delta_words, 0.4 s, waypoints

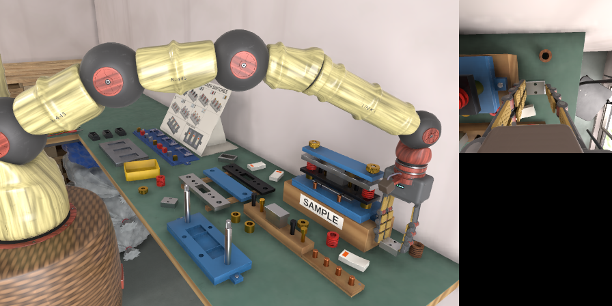R 409 507 700, 1 100 0, 57 -1 -82, 45. Base. Camera 570, 1 38 92, 100 -2 0

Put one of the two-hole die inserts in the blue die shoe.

R left 29 up 147 cw 6 close 11 B500500500
